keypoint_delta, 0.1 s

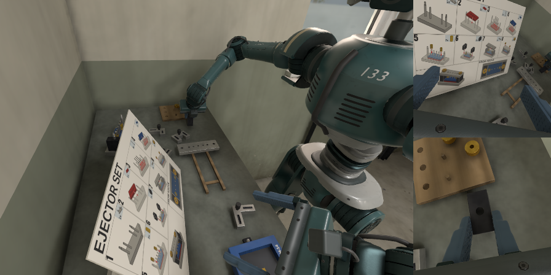R -41 504 873, -13 81 57, 97 0 22, 28. L 96 331 207, -72 40 56, 49 -28 83, 110. Base. Camera 1424, 4 58 81, 100 -7 0

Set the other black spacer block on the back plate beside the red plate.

R499477498511498501456498494 L501500500 B500500500
